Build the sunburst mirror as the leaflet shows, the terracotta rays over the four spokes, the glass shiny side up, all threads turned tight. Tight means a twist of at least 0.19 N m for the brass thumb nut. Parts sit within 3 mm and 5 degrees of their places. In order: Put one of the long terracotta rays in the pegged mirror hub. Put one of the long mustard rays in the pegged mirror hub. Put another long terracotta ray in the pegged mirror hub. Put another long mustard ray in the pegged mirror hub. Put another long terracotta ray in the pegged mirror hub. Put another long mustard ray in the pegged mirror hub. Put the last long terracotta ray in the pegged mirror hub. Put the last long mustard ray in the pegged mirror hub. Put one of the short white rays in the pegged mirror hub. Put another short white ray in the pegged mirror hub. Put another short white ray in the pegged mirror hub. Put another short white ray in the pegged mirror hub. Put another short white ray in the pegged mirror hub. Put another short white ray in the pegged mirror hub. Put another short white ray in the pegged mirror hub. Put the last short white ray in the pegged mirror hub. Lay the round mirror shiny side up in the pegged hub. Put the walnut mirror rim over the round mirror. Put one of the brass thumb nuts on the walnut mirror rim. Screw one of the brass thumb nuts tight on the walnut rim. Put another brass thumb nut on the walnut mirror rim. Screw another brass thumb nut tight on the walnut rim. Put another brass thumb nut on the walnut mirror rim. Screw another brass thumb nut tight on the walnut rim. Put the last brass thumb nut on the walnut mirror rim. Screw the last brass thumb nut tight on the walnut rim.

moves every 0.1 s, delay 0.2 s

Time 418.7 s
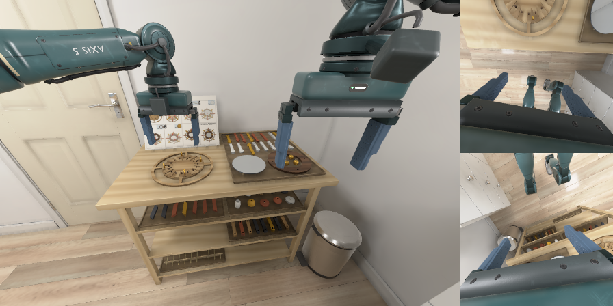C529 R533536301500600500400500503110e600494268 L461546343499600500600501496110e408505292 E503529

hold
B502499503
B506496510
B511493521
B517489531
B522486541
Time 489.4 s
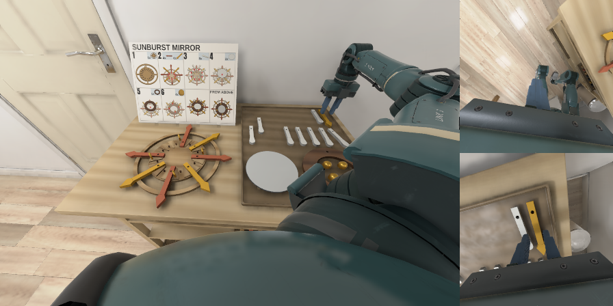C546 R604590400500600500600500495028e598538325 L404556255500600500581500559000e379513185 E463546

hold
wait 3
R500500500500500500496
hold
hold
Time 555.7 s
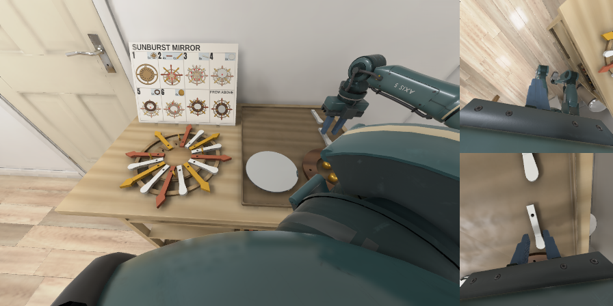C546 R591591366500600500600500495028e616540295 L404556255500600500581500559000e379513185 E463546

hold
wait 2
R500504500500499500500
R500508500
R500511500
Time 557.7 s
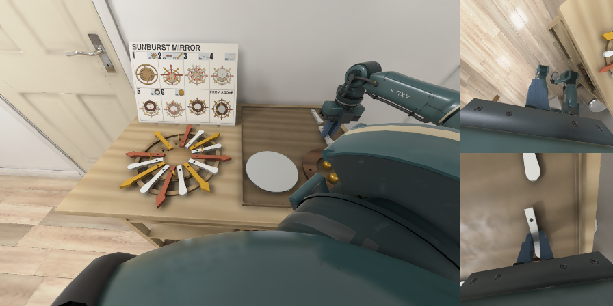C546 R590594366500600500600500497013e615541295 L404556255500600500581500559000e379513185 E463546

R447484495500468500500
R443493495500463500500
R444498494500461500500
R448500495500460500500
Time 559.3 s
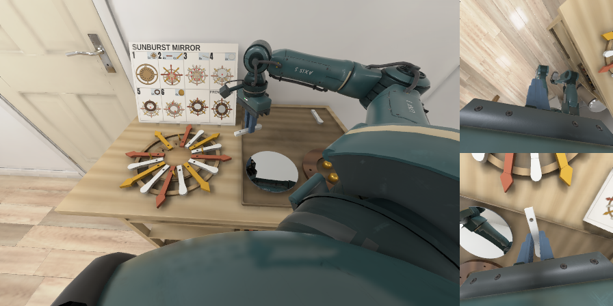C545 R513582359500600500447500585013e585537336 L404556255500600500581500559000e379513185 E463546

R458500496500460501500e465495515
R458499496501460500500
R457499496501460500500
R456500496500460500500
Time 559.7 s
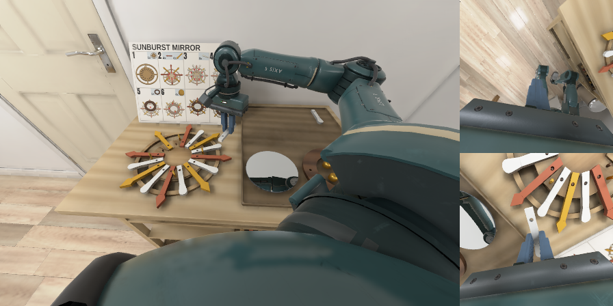C546 R495583357500600499408500538013e569536344 L404556255500600500581500559000e379513185 E463546

R455500496500460500500
R452500496500460501500
R450500495500460501500
R446500495500460500500
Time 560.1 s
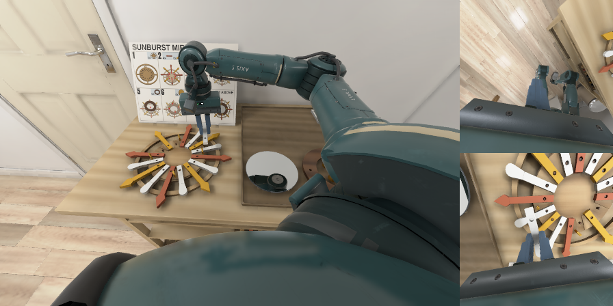C546 R476582355501600500402501478013e550536349 L404556255500600500581500559000e379513185 E463546

R443500495501461500500
R444502495501465501500
R448505495500471501500
R460508497500482501500
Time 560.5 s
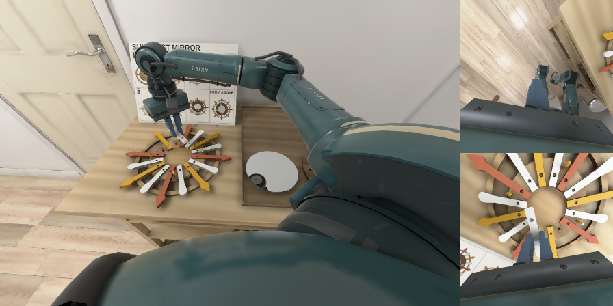C546 R452583353501600500432500426013e526536348 L404556255500600500581500559000e379513185 E463546

R473508498501491501500
R485506499
R493504500500499500500
hold
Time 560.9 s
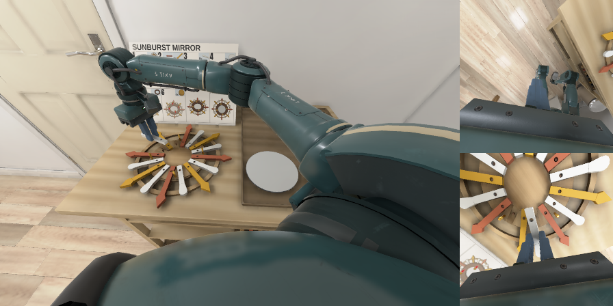C545 R434585351500600500457500410013e508536342 L404556255500600500581500559000e380513185 E463546

hold
R500500500
hold
hold
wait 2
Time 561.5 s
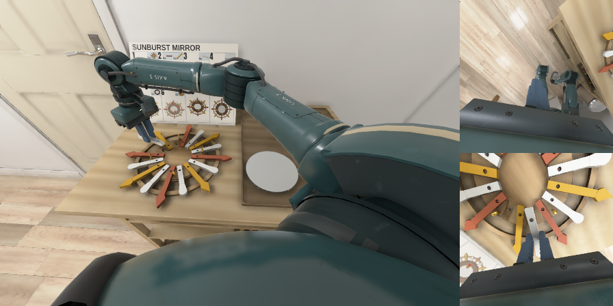C546 R432587351500600500458500409013e506537341 L404556255500600500581500559000e379513185 E463546

R500505500
R501511500
R501516501500501500500
R501518501
R501515501
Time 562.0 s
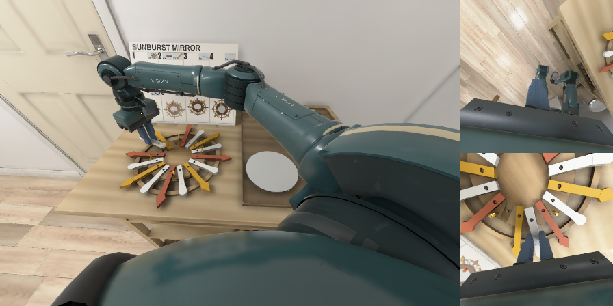C545 R432590351500600500458500409013e507538341 L404556255500600500581500559000e379513185 E463546

R500509500
R500506500
R500506500
hold
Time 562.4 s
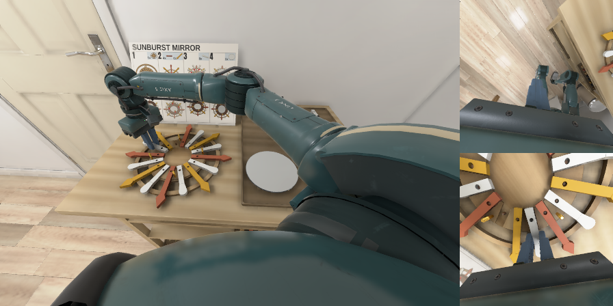C546 R432595351500600500457500410013e507541341 L404556255500600500581500559000e379513185 E463546

hold
R500501500500500500515
hold
hold
hold
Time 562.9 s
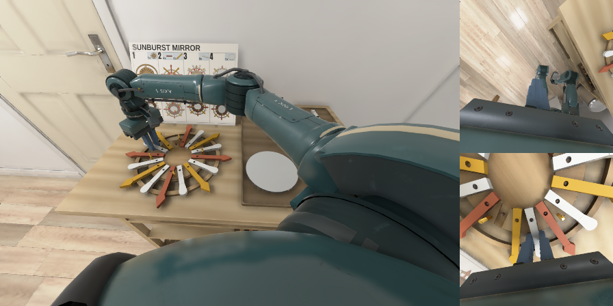C545 R432596351500600500457500409016e507542341 L404556255500600500581500559000e379513185 E463546

R500499500
R500493500
R501485500
R507475502500504500500
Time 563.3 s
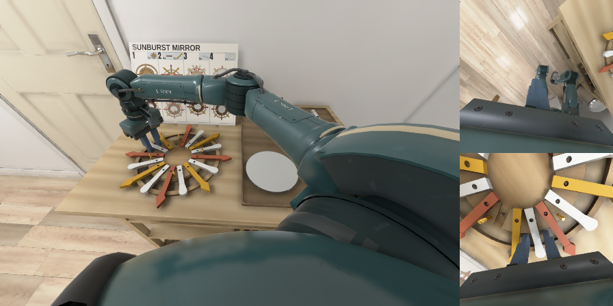C545 R432596351500600500457500409028e507542341 L404556255500600500581500559000e379513185 E463546

R516469505500509500500
R536476511500519500500
R554488516500529500500
R563497519499536500500
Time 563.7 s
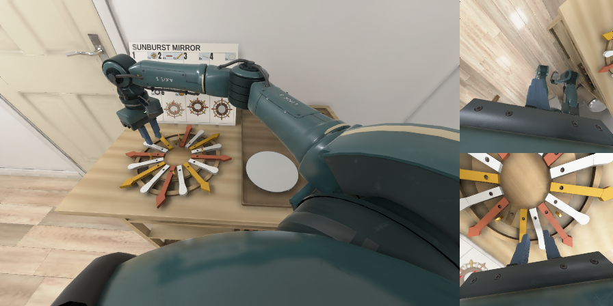C546 R436587352500600500452500413028e510537343 L404556255500600500581500559000e379513185 E463546

R562500518499540500500e559500510
R558501517499541499500e555498504
R555501517500541500500
R552501516500542500500
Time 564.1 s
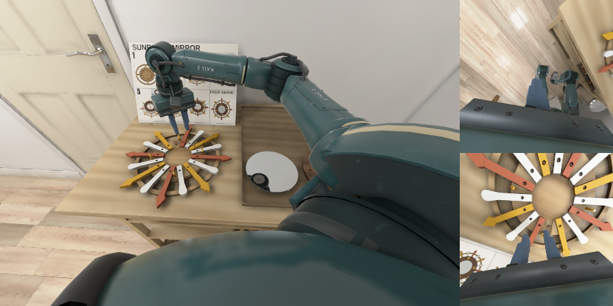C546 R461583360499600500415500448028e535536349 L404556255500600500581500559000e379513185 E463546

R549499515499542500500
R547500514499541499500
R546501514499541499500
R545501513500541500500
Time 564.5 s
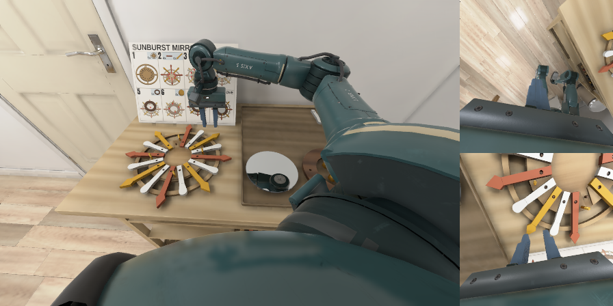C546 R484583367499600500400499508028e557537348 L404556255500600500581500559000e379513185 E463546

R544500513500541500500
R544500513500541500500
R544500513499541500500
R544500513499541500500
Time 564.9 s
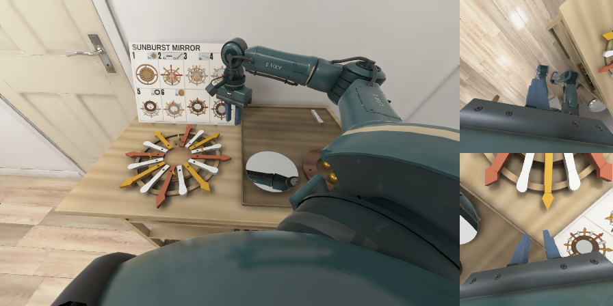C546 R504583373499600500424499565028e573538343 L404556255500600500581500559000e379513185 E463546

R543500513500541499500
R544500514500541499500
R545500514500541500500
R545500514500541500500
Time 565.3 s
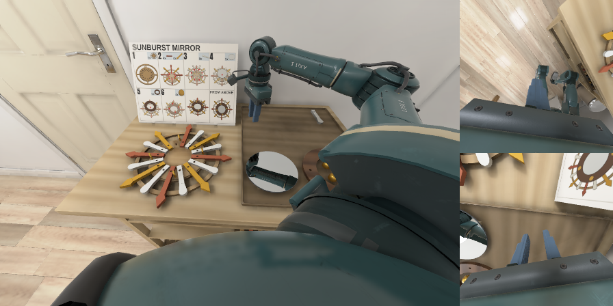C546 R523583379500600500478500597028e585538336 L404557255500600500581500559000e379513185 E463546

R546500514500541500500
R548500515500541500500
R550500515500541500500
R552500516499541500500
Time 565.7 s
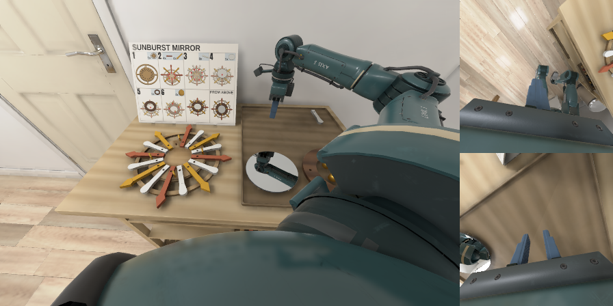C545 R544583385500600500540500592028e593539329 L404557255500600500581500559000e379513185 E463546

R555500517499541500500
R559503518500540500500
R560507518500537499500
R553511516500531499500
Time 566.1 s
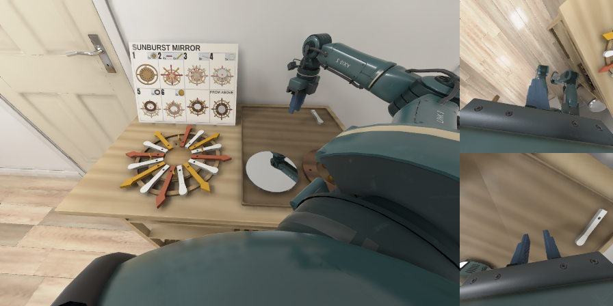C545 R567583392499600499586501550028e598539325 L404557255500600500581500559000e379513185 E463546

R544514514500523499500
R531513510501513499500
R518510507501506500500
R509506504
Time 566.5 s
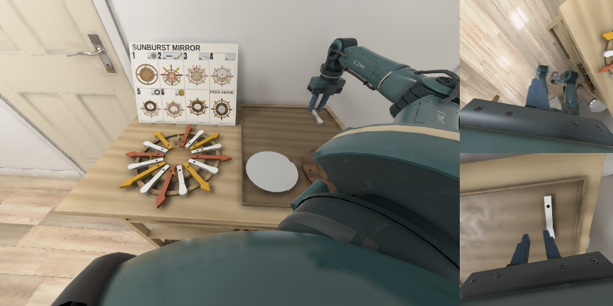C546 R591588399500600499600500505028e598539325 L404556255500600500581500559000e379513185 E463546

R504504502
hold
hold
R500500500
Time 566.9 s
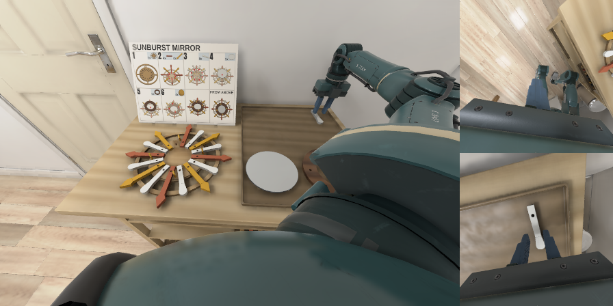C546 R596591401500600500600500499028e597539326 L404557255500600500581500559000e379513185 E463546

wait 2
R500504500
R500508500
R500511501
R501512501
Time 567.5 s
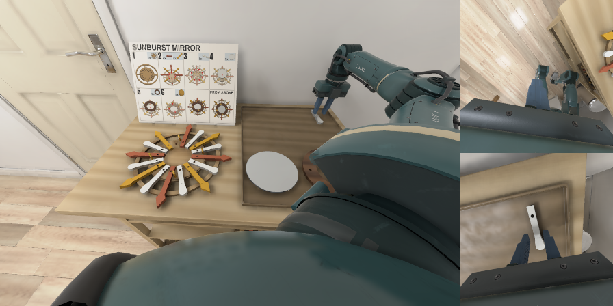C546 R596592401500600500600500499028e597539326 L404557255500600500581500559000e379513185 E463546

R500509501
R500505500500500500472
hold
hold
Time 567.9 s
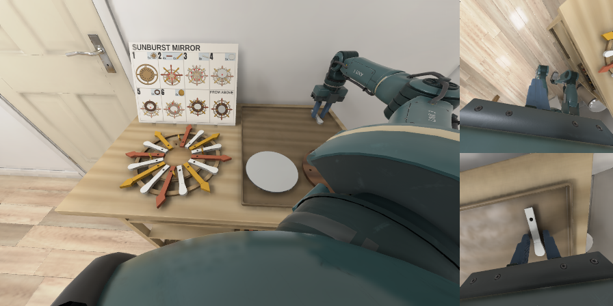C546 R597596401500600500600500499028e597540326 L404556255500600500581500559000e379513185 E463546

R500500500
R500499500
R499493500
R497485499500499500500
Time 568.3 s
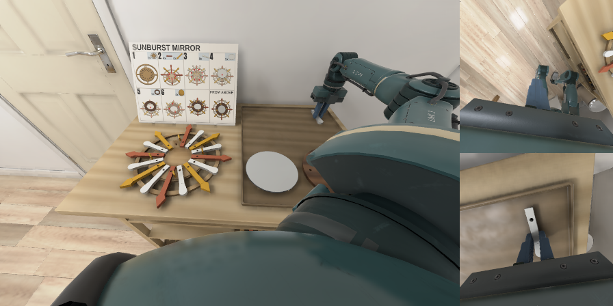C546 R597597401500600500600500499013e597540326 L404557255500600500581500559000e379513185 E463546

R489475495500494500500
R478468491500488500500
R460474485500478500500
R445486479500469499500
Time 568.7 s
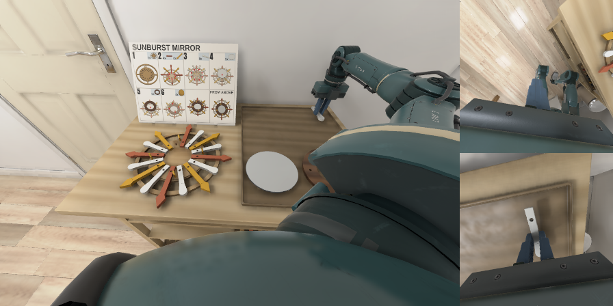C546 R594590400500600500600500503013e598539325 L404556255500600500581500559000e379513185 E463546

R439495476500463499500
R439498476499460500500
R441500478499458501500
R443501479499458501500
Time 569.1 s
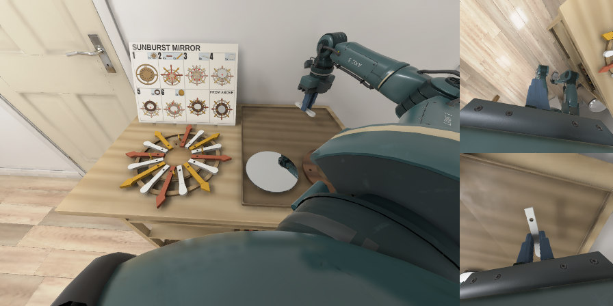C546 R573583392501600501589499545013e600539322 L404557255500600500581500559000e379513185 E463546

R446501481499458500500
R448501483500458500500
R449500485500458501500
R450500486500458501500e479499518 Le500500500
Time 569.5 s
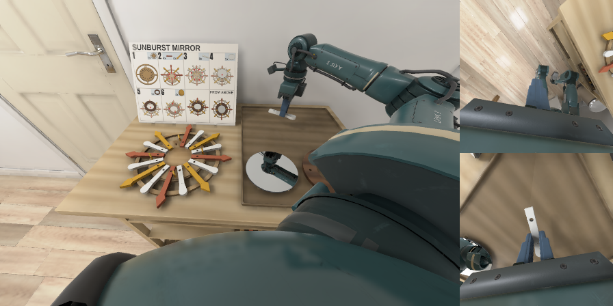C545 R548582383501600500545500589013e596539327 L404556255500600500581500559000e379513185 E463546

R450500487500458500500
R450500488500458500500
R450501488500458500500
R449500489500459500500
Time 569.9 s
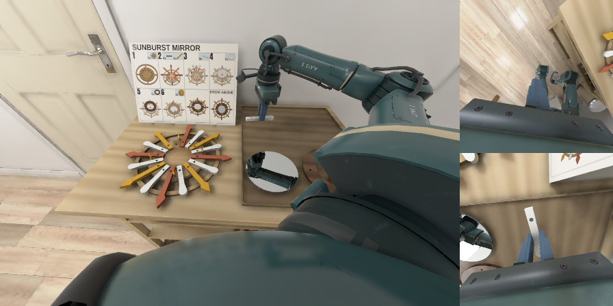C546 R525583376500600500482500598013e587540335 L404556255500600500581500559000e379513185 E463546

R448499490500459500500
R446500492500458500500
R444500493500458500500e453497516
R441500493500458501500
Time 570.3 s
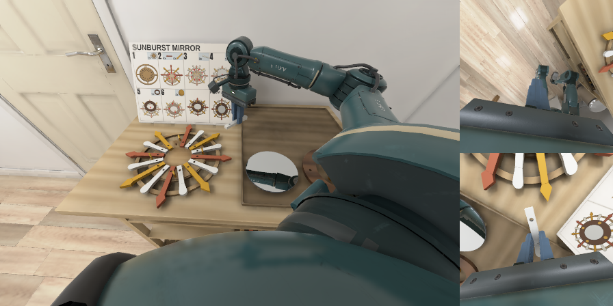C546 R503583371500600500427500568013e571541343 L404557255500600500581500559000e379513185 E463546

R437499492500459501500
R435500492500461500500
R437502493501466500500
R442504493501472501500
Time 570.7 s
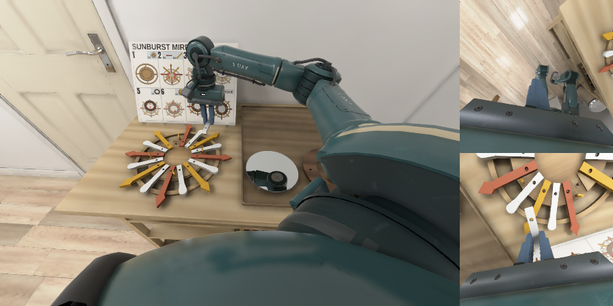C546 R476582368500600499401500511013e548539349 L404556255500600500581500559000e379513185 E463546

R455507495501482501500
R469509497500491501500
R483507499500496501500
R492504500
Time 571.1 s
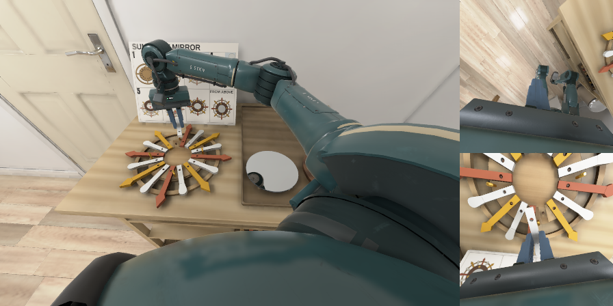C546 R452584365501600500405501469013e524539347 L404556255500600500581500559000e380513185 E463546

hold
R500501500
hold
hold
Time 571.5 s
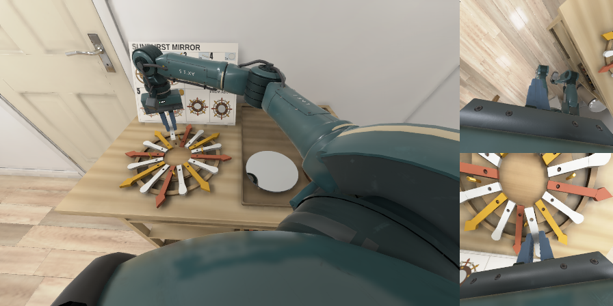C546 R447586365500600500406500466013e519540346 L404556255500600500581500559000e379513185 E463546

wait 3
R500505500
R501511500
R501516501
R501518501
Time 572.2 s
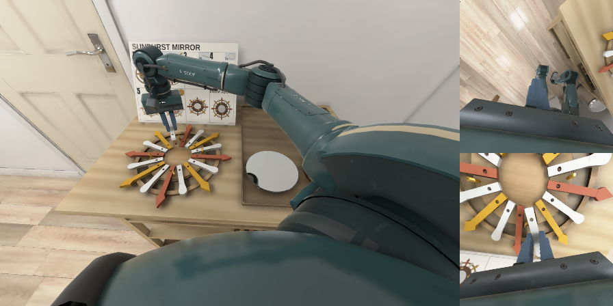C546 R447587365500600500406500466013e520540346 L404556255500600500581500559000e379513185 E463546

R500514500
R500509499
R500506500
R500506501
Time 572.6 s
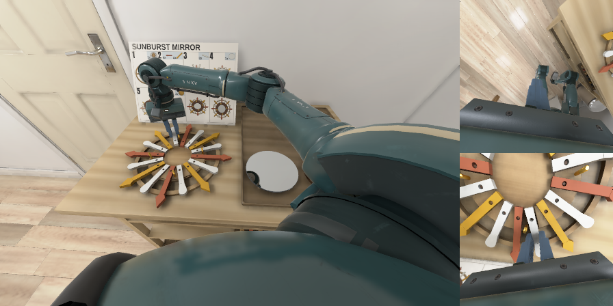C546 R447594365500600500406500466013e520543346 L404556255500600500581500559000e379513185 E463546

R500503500
R500502500
hold
hold
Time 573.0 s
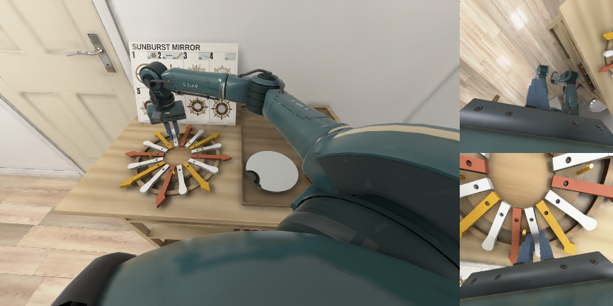C545 R447596365500600500406500466013e520544346 L404556255500600500581500559000e379513185 E463546

R500500500
hold
hold
hold
R500500500500500500515
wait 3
R500498500
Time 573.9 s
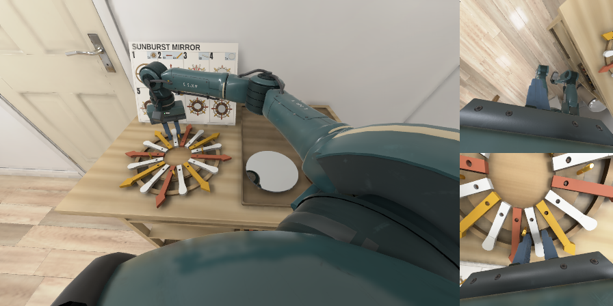C546 R447596365500600500406500466027e520544346 L404556255500600500581500559000e379513185 E463546

R500492500
R500482500
R500470499
R500466499
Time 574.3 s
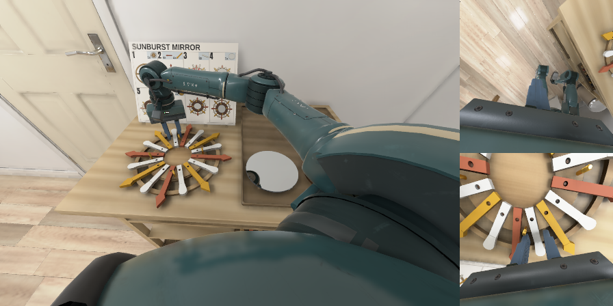C546 R447594365500600500406500466028e520544346 L404556255500600500581500559000e379513185 E463546

R500473500
R500483500
hold
hold
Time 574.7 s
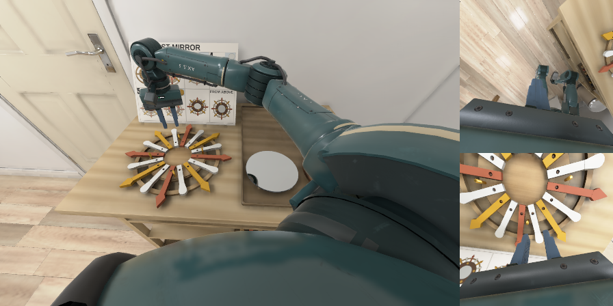C545 R447582365500600500406500466028e520538346 L404556255500600500581500559000e379513185 E463546

hold
hold
hold
B499500494
B497499481
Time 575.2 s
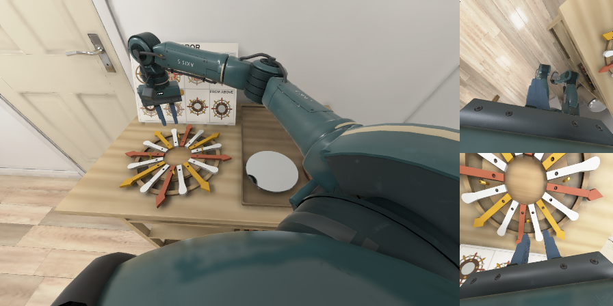C546 R447580364500600500406500466028e519537346 L404556255500600500581500559000e379513185 E463546

B495498465
B492497451
B490496440
R500499500 B490496433
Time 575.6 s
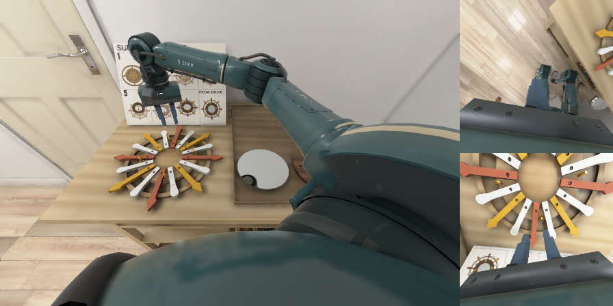C546 R452579362500600500406500467028e521536344 L407556253500600500582500558000e383512181 E463546

B489497431
B489497432
B490497437
B492497446
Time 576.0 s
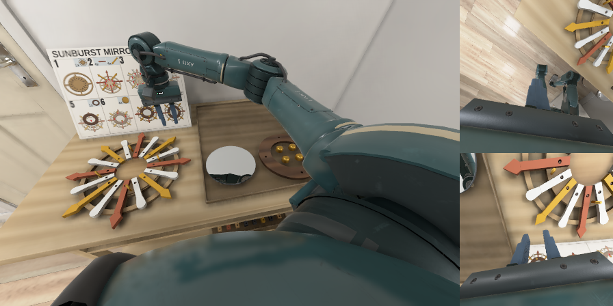C545 R451578367500600500405500470028e519535346 L403555259500600499583500555000e376511187 E463546

B494498458
B496498473
B498499488
hold
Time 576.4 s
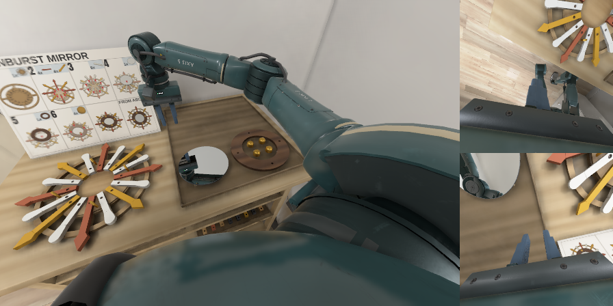C545 R450578362499600500406499467028e521535343 L406555253500600499582500558000e381511182 E463546

hold
hold
hold
R502500499500503500472 L505502504500498500500
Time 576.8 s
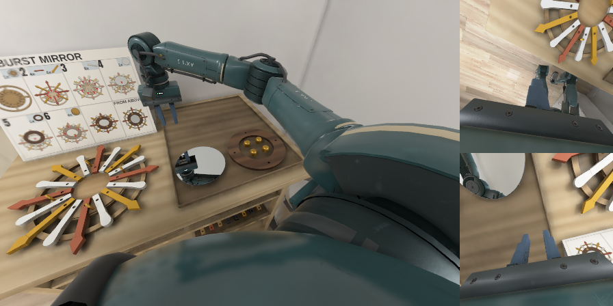C545 R449578362500600500406500466028e521535343 L405554252500600500581500559000e381511182 E463546

R505500498500508500500 L511505508500494499500
R509501498500515499500 L520509515500487498500
R512502497500522498500 L528513522501481498500
R514502496500528498500 L533516526502474498500e503483531
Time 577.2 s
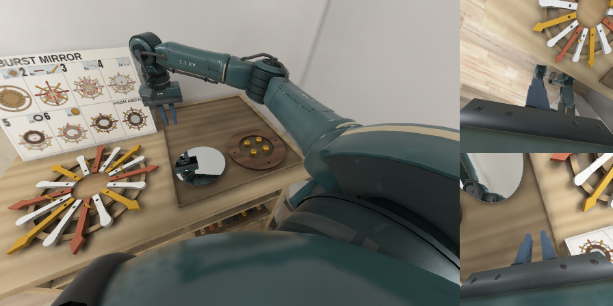C545 R451578361500600500403500474013e522535343 L409556255501600500577499564000e381510184 E463546

R515501496500532497500 L535516528503469497500e506482533
R515501495500533497500 L534516527503468497500e508483533
R513502495500534497500 L531515525503467498500
R513501496499534498500 L530514524504467498500
